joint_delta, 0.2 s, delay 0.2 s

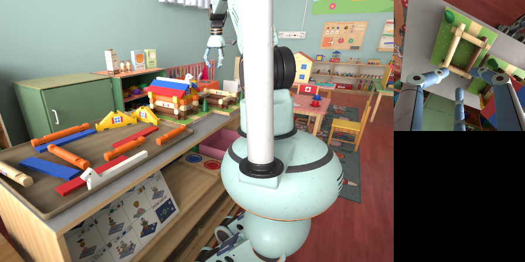R joints 52 36 65 5 71 -136, 374 -484 1053, 0 -5 -100, 13 99 -5, 47, tips 0 -31 147, 27 16 147, -27 16 146. Torso joints 265. Base. Camera -201 616 1197, 49 -78 -40, -84 -54 1

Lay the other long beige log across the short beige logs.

R448405576504529697499t500500500i500500500m501500500 B500500500
